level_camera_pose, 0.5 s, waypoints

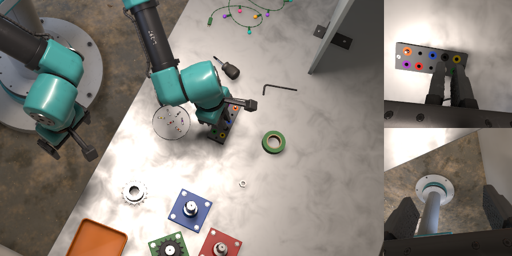R -230 1140 397, 0 100 0, -59 0 -81, 94. L 132 1299 499, 32 94 -15, -42 0 -91, 13. Camera 1371, 4 94 34, 100 -4 0
R443785349500600500441500419094 L533825375532594485458500409013

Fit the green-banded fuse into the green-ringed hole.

L534834376
